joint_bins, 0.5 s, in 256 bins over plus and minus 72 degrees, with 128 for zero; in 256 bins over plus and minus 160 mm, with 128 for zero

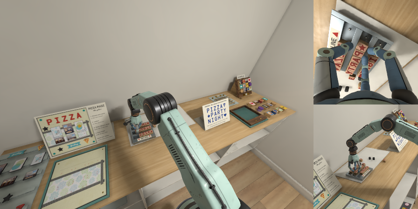R joints -10 53 68 3 54 13, 618 121 62, -1 6 -100, 100 -9 -1, 31, tips 0 -42 146, 12 7 146, -15 6 144. Torso joints 311. Base. Camera 49 178 736, 73 -30 -62, -38 -93 0

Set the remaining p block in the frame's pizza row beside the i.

139 115 153 128 116 194 55 128 127 129 128 128 129 129 129 129 128 128 128 128
